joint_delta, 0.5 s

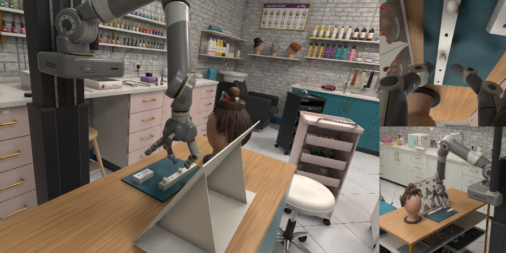R joints -22 57 -27 106 52 46 112, 564 54 78, -2 21 -98, -100 -8 0, 27, tips 0 -26 176, 30 125 157, 0 24 178, -30 125 157. Torso joints 870. Base. Camera 963 -597 454, -48 82 -30, 84 53 11

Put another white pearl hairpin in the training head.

R512530516485527483485485t500507500i500500500m500491500r500500500
